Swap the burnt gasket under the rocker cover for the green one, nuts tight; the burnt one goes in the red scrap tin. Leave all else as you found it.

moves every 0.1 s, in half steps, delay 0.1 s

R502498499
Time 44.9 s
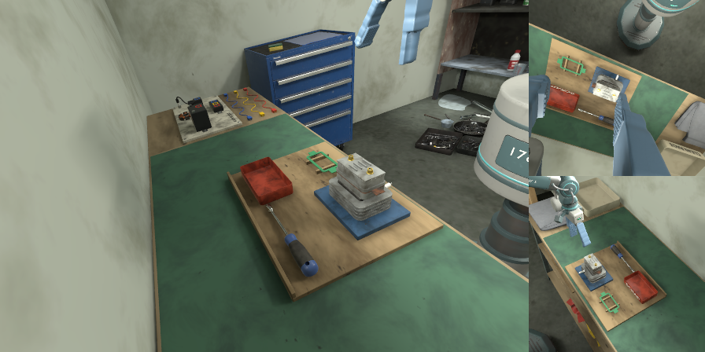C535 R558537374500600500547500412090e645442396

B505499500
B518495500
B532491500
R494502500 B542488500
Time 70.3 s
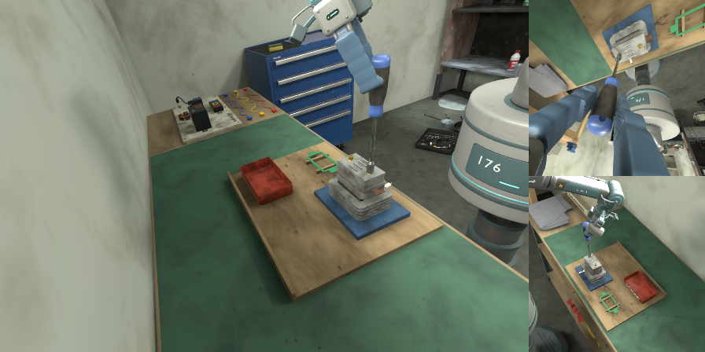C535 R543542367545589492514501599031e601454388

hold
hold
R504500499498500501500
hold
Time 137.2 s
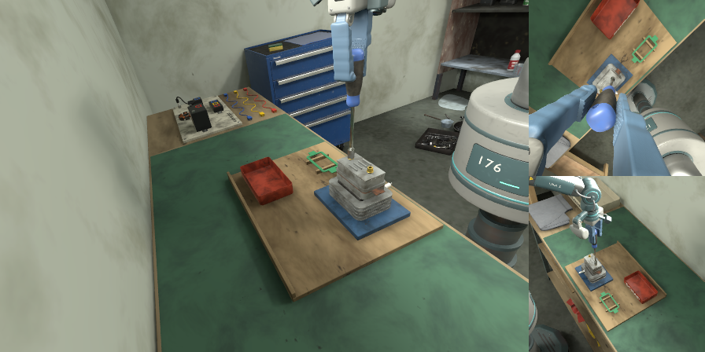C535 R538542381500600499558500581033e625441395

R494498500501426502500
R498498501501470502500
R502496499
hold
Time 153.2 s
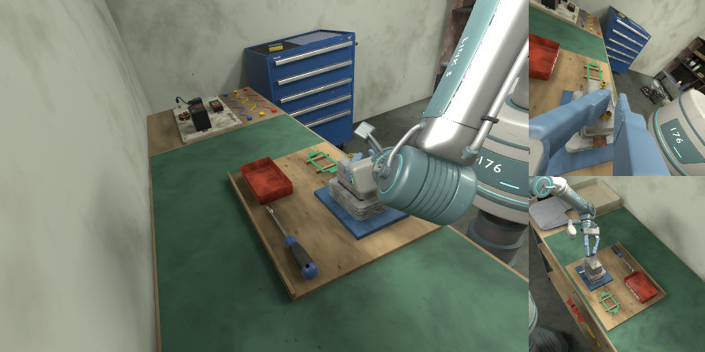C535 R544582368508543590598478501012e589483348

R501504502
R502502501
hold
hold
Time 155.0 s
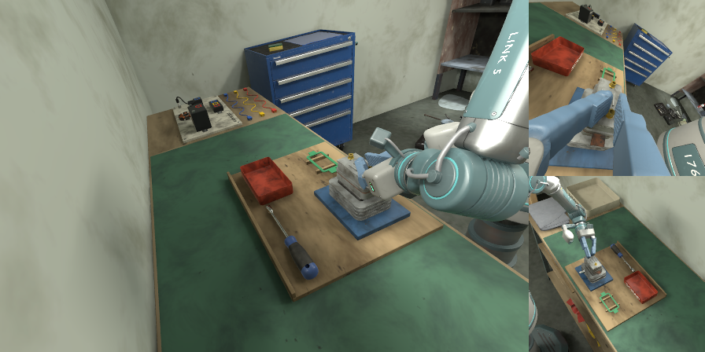C535 R542583368477543587591477535009e597475346

R496494499500466500500
R498494501500482500500
R500494500498492501500
hold
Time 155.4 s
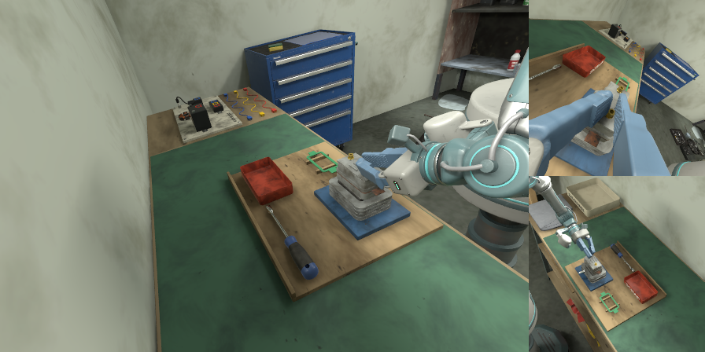C535 R541582367458542580581477554009e601472346

R502496501500500500500
hold
R501496502
R498484499
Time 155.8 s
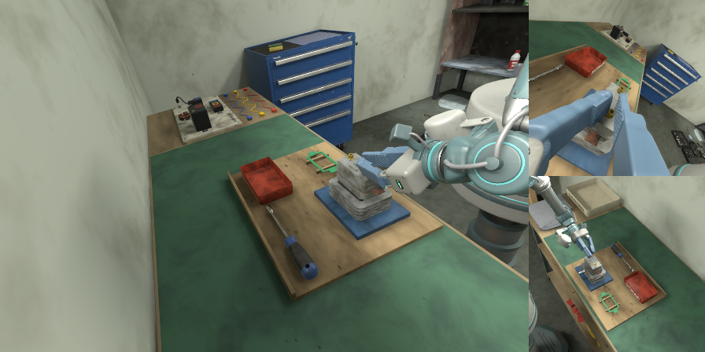C535 R541582367458543580581477555009e601471346

R493470490
R479476458500502500500
R461492426
R452510408500502500500
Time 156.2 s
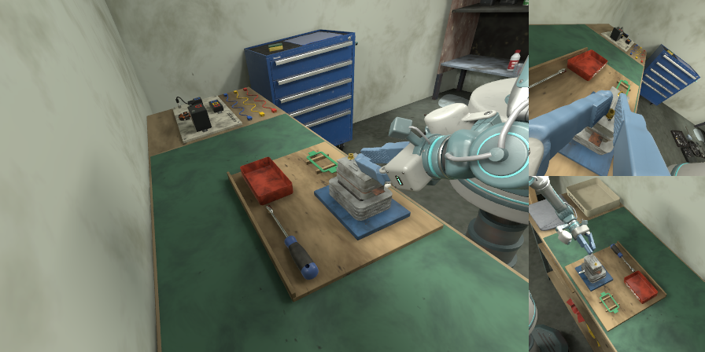C535 R538578361459543580581477554009e601473344

R452520410500502500500
R458544423501502502500
R467570439
R478592461
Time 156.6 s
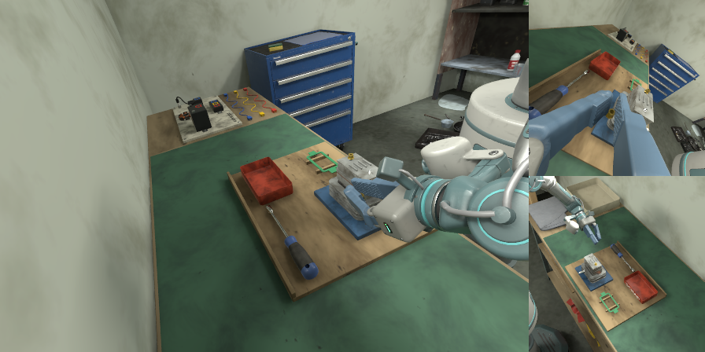C535 R528586342461542582583477552009e596490334

R487600479498498501500
R495592491
R496574495498500501500
R499542498
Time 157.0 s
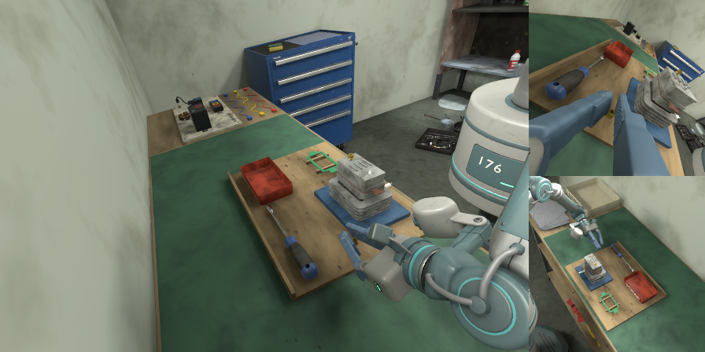C535 R525605337460542582582477552009e592506328

R501514502
hold
hold
hold
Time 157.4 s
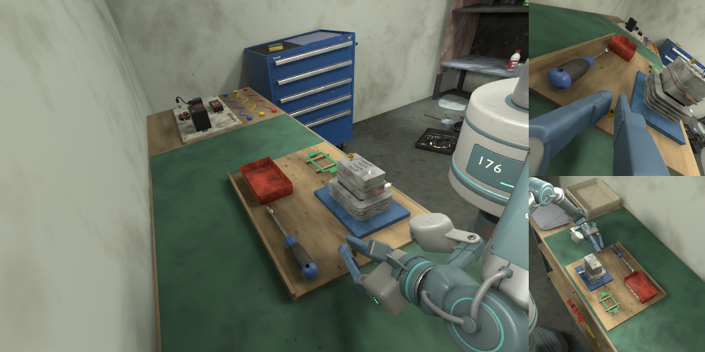C535 R525609337460542581583478552009e591508328

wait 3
R499496502
hold
R501498504
hold
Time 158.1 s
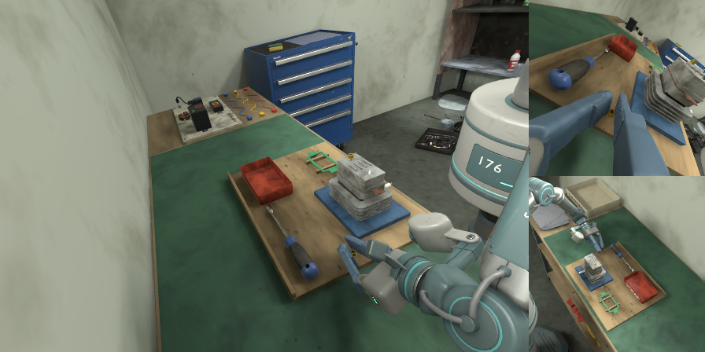C535 R525609337461543581583478552009e591508328

R503502503
R503510503
R506514505
R504512505
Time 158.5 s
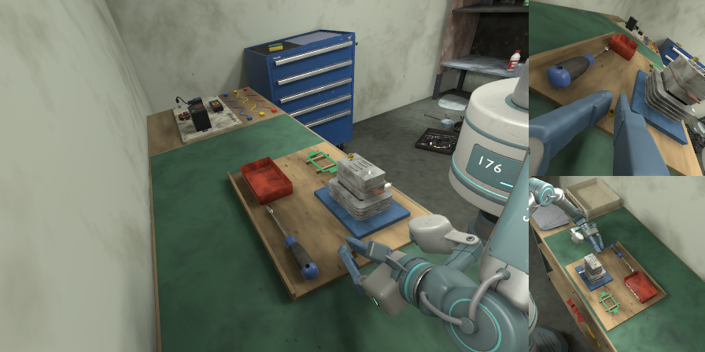C535 R525611337461542582583478552009e591509328

R501508504
R501508502
R501506502
hold
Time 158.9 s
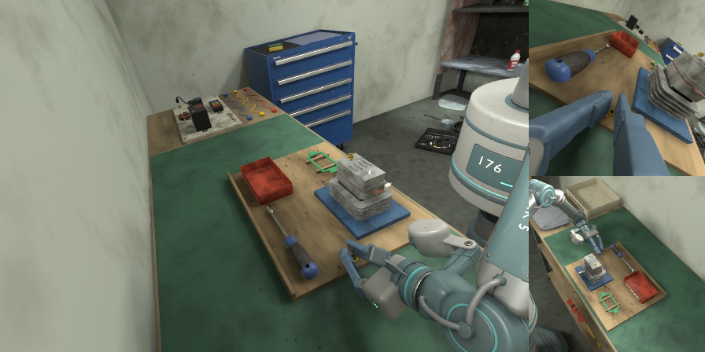C535 R525613337460542581583478552009e591511327

hold
R501500502499500498510
R501498502499500498504
hold
hold
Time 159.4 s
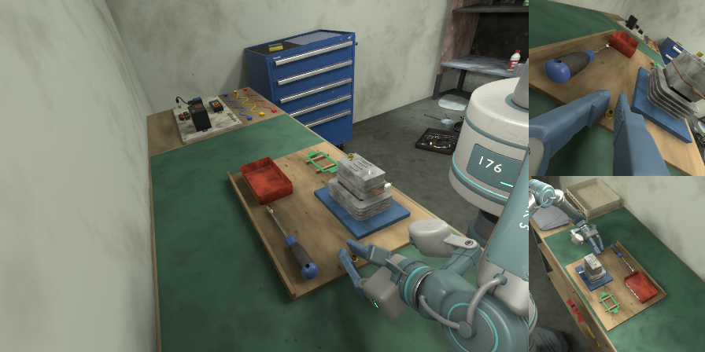C535 R526612337461543581583478552017e591511327

hold
hold
hold
hold
R504490505
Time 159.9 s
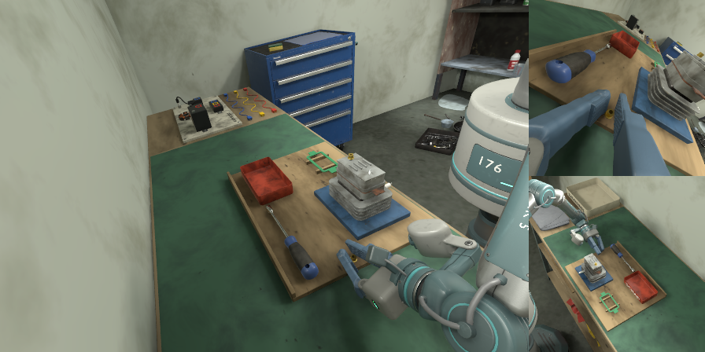C535 R525613337461543581583478552012e591511327

R504474507
R505446509500502500500
R503422511498504501500
R505408515498506499500
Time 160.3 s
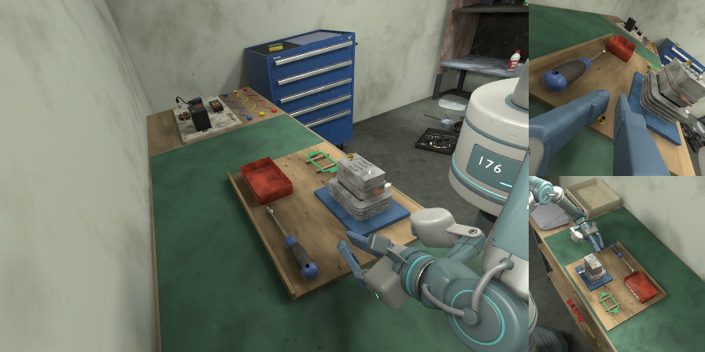C535 R526603338462543582583478551013e592502330

R506402521498508499500
R509404531498512499500
R513412544496518499513
R519430565495528497500
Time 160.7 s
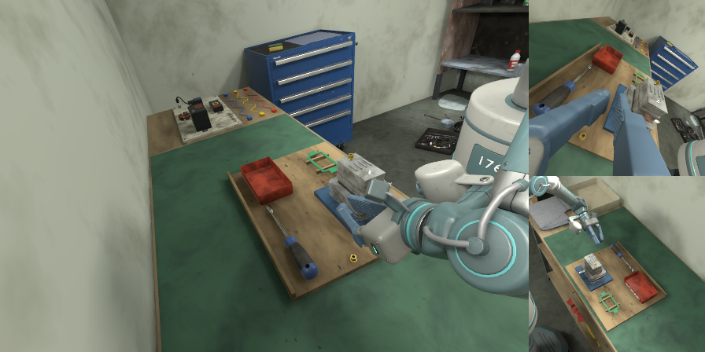C535 R528583344469546583587478544013e595486338

R525450582495536497500
R528472594498542499500
R531486597500544500500
R531496597504544499500
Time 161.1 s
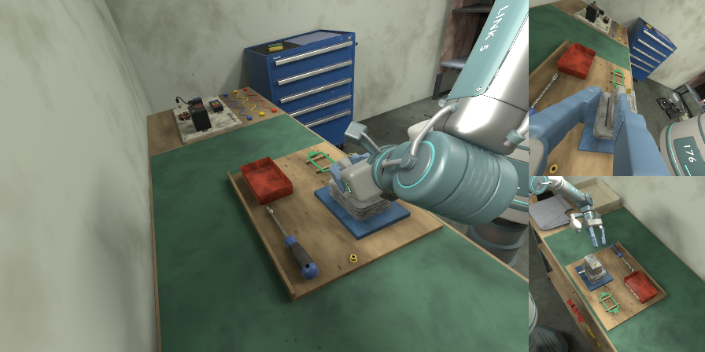C535 R533576363494549587596478518026e591479349

R531502595508542498500
R527508582510536499500
R521508563508528500500
R514506533506516500500
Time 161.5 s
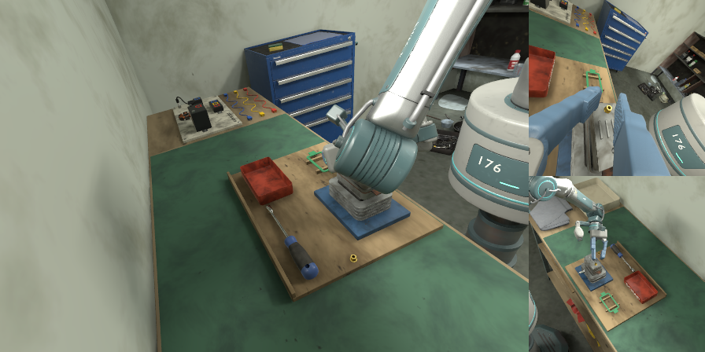C535 R538578381519544588597477491026e584482357

hold
hold
R502496499
hold
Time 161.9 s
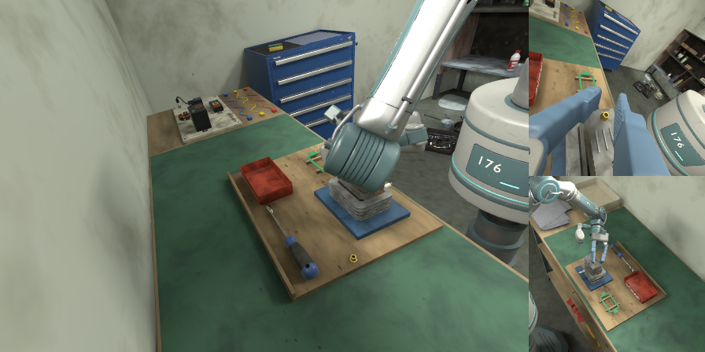C535 R539578382521542588597477488026e583483357

hold
R501506504498504501487
R502514506498510501500
R502516506
R501514504
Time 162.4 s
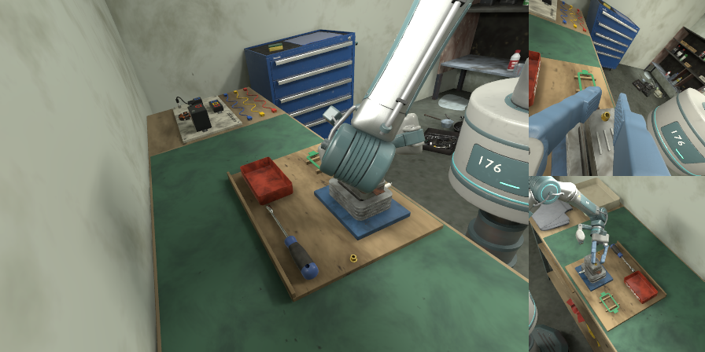C535 R538581383524543587596477484014e581485358

R502510501
R502506501
hold
hold
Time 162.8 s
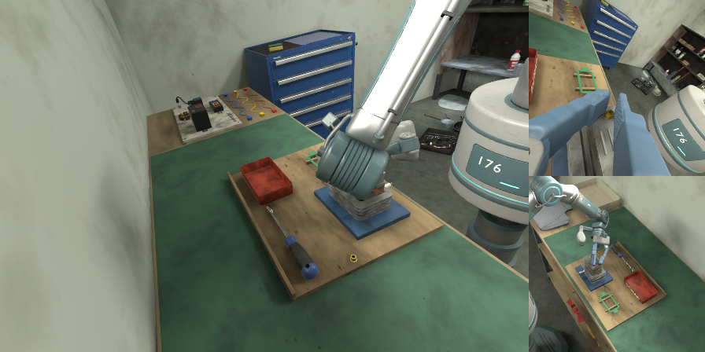C535 R538583383524543587596477484013e580486358

R502498499500500500494
hold
hold
hold
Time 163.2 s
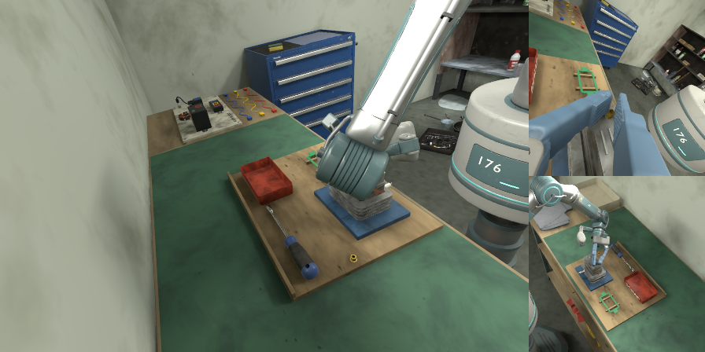C535 R538583383524543587596477484009e580486358

hold
R502498501500500500497
R502498501500500500497
R502498501500500500497
R502498501500500500497
R504498501500500500497
R504498501500500500497
R502498501500492500500
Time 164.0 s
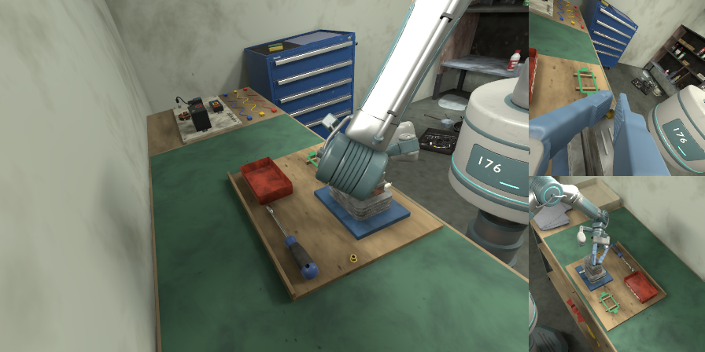C535 R538583383524543587596477484009e580486357

R499498502500478500500
R494498502500462500497
R492498502500450500497
R492498502498448499500
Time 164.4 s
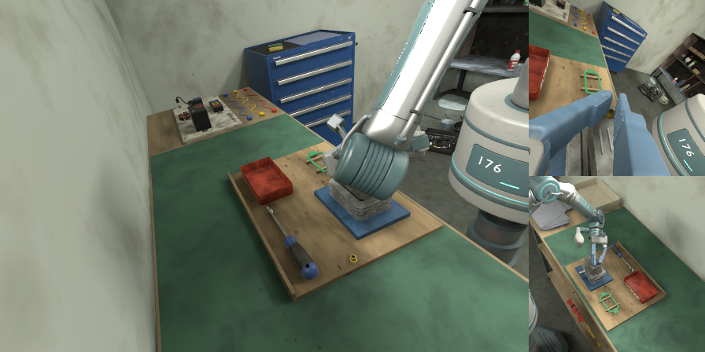C535 R537583383506542590597478504009e586481355

R494496500498452499500
R494496500500460500500
R498494499500474500497
R498492501500486500500
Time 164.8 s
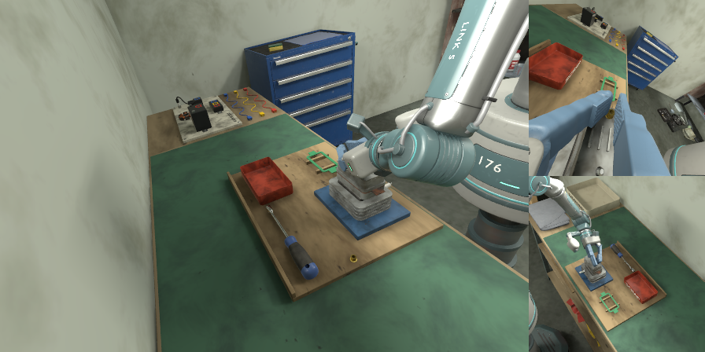C535 R536583383476543587591478536009e592474354

hold
hold
hold
R502480499
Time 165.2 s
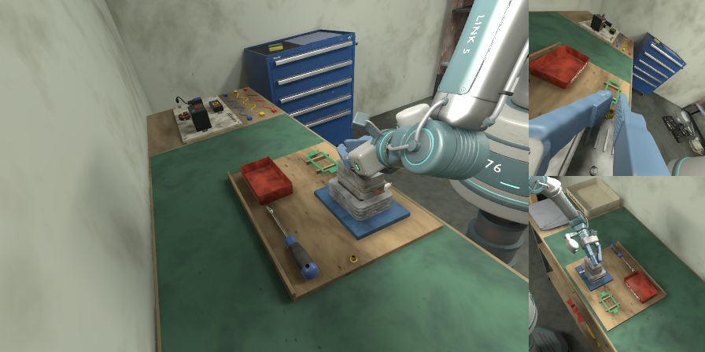C535 R535582383473543586589478539009e593473355

R503466489500498500500
R503464455500496500500
R503474420500492500500
R503486399500490500500
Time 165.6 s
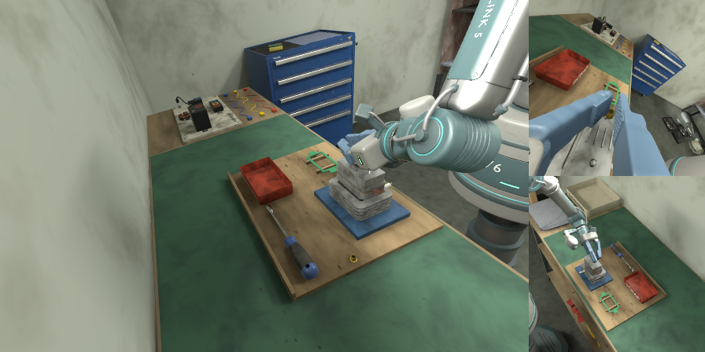C535 R536576376471543585588478541009e598470352

R504498394500488500500
R503518399500488500500
R502542408500490500500
R500570431500492500500
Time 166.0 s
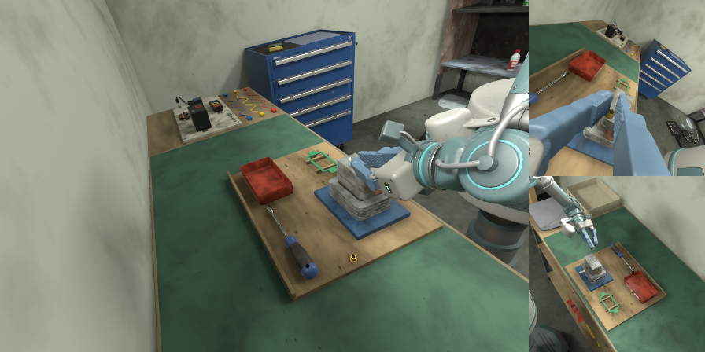C535 R537578354464543583585477548009e601478340

R501592454498494501500
R503604474498496501500
R502604485
R502590491
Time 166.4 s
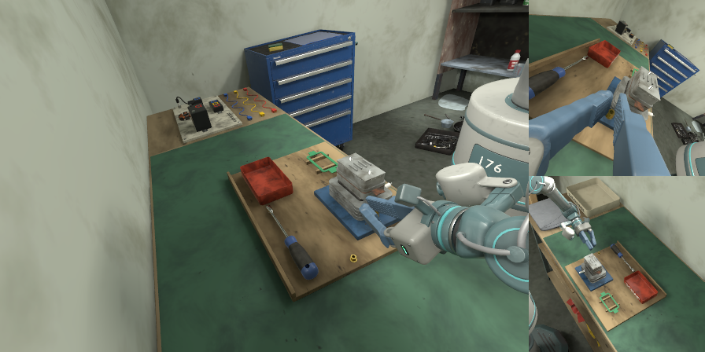C535 R537595344462542582583477551009e598490332

R500572494498498501500
R501544498
R502520501
R501508504
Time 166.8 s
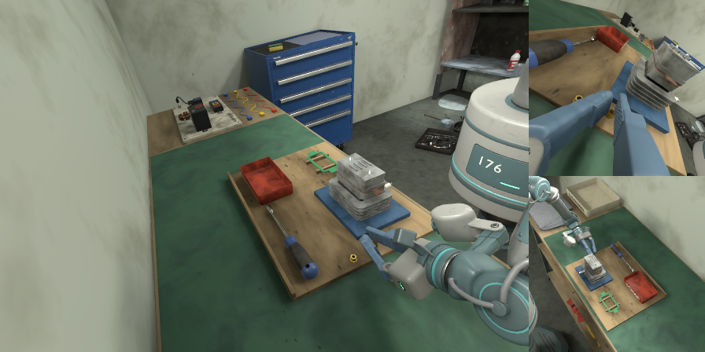C535 R537612342461542582583478551009e595504327

R501508502
hold
R501502502499498498500
hold
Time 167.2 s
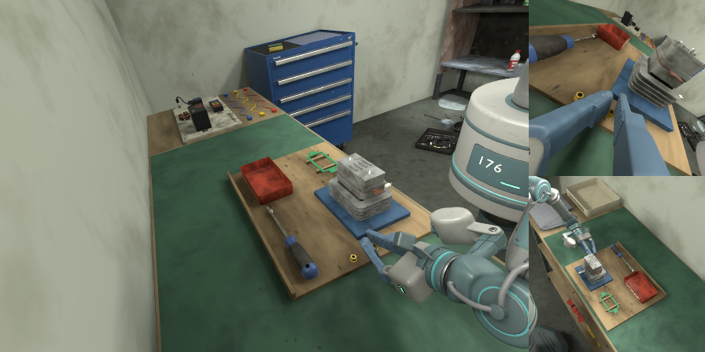C535 R537613342461543581583478552009e595504327

hold
R501500502500500500504
R501498502
hold
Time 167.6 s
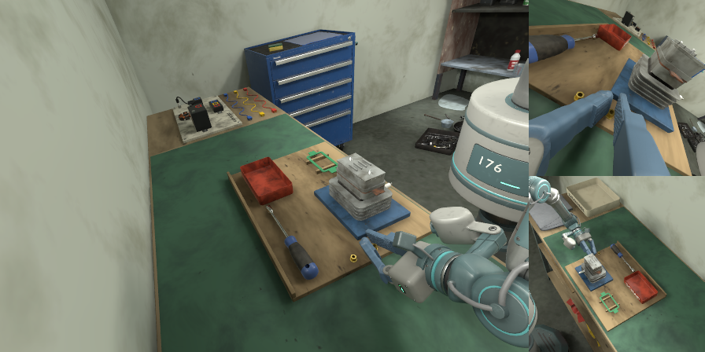C535 R537613342460543581583478552011e595504327

hold
hold
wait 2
R503488503
R503472503
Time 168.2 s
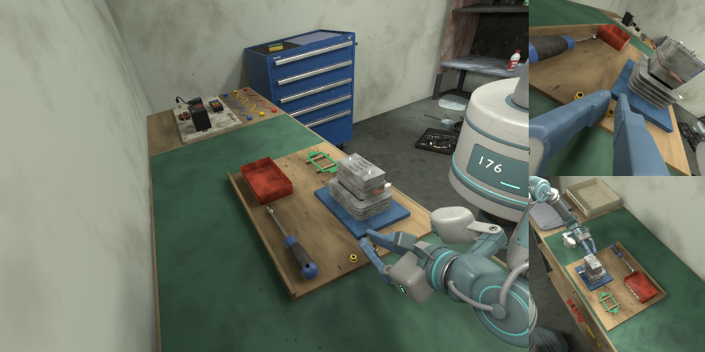C535 R537612342460543581582478552013e595504327

R504444507496500499500
R503420511491502498500
R504404513489502497500
R505400517486502496500
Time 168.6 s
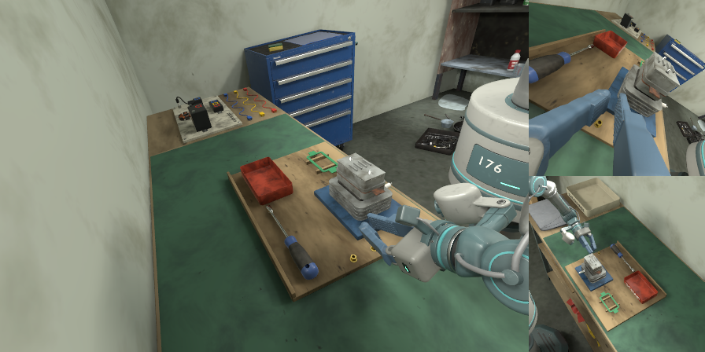C535 R537597344461548579582479553013e598488333

R508406527475504495500
R511416536464508492540
R514440546457510490540
R515464550453510489540
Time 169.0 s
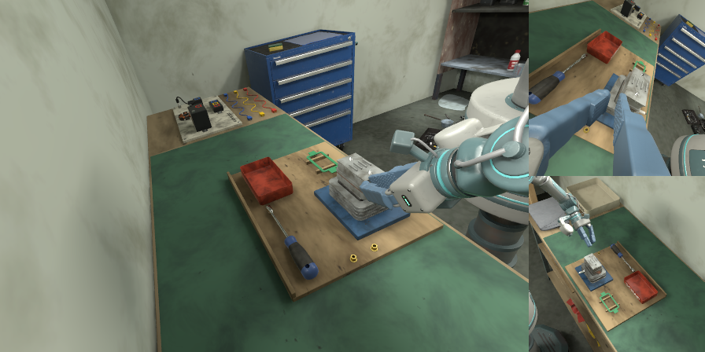C535 R539580351467567566584488554022e606465350

R517484551450512486540
R519494551449514484500
R519500551449514484500
R519504549449514484500
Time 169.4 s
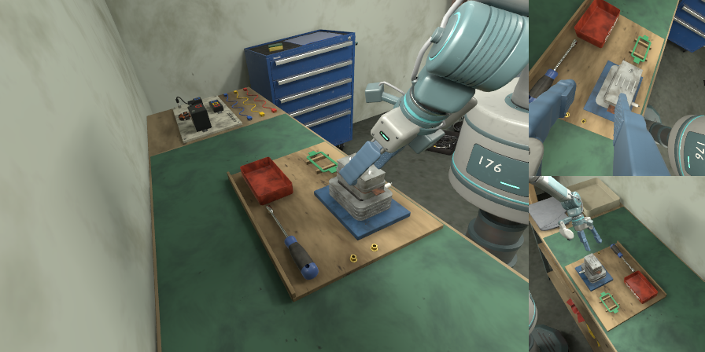C535 R543579361481590539587497549062e611452371

R519506549451514483500
R518508547453514483500
R516512539459512483500
R513516530469510486500
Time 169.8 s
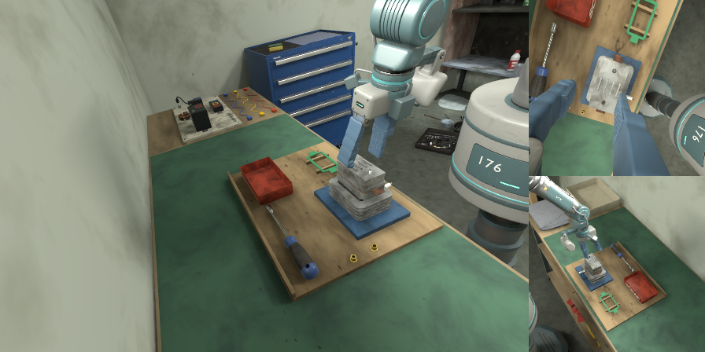C535 R546581371496600507592501540062e611448385

R508512514483506493500
R505504503493502498500
R504498499
hold
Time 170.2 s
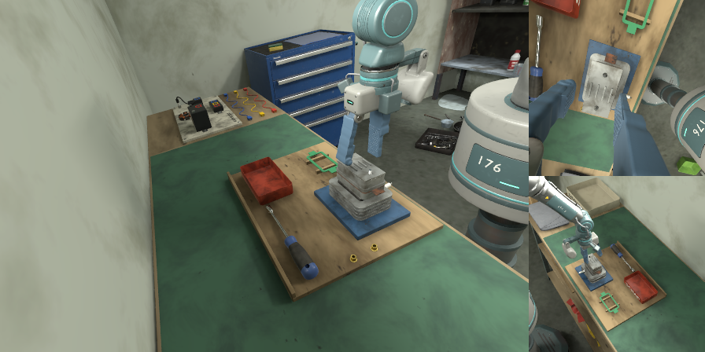C535 R547583373500600499593501538062e609449388

R502498499
R502510499502500499500
R502524499
R500532500
R499532498
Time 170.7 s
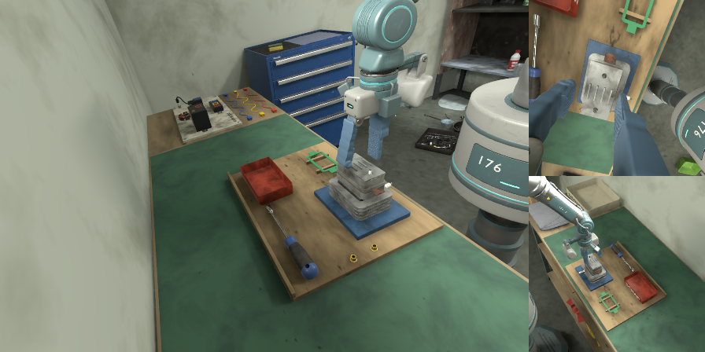C535 R547587373500600500593500538062e606451387

R499526498
R499518498
R500508500
R500502500
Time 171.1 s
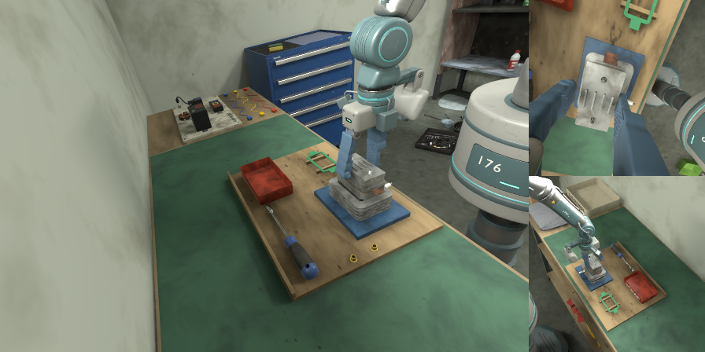C535 R546592373500600500593500538062e603453387

hold
hold
R502498499500500500478
hold
hold
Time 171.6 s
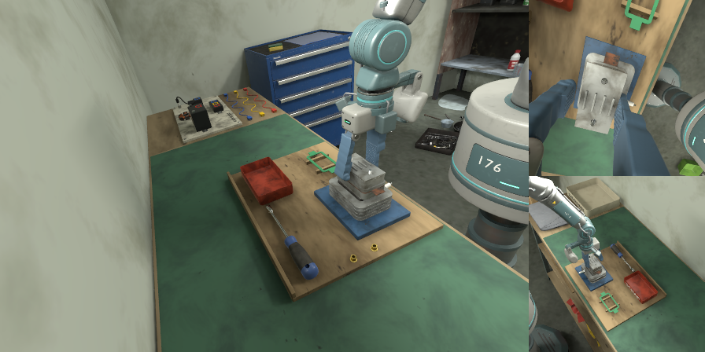C535 R546593373500600500593500538058e602453386

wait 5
R503496497
hold
hold
R503488497
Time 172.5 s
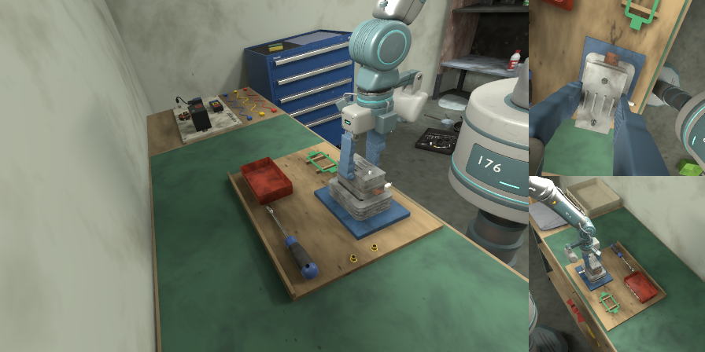C535 R546593373500600500593500538051e602453386

R503476497
R503458497
R503444497
R506438486
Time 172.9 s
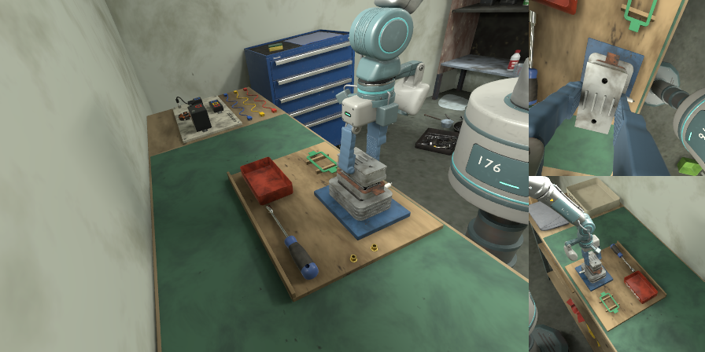C535 R546585372500600500593500538051e607450387

R510440470
R518454442
R527472417
R530486403
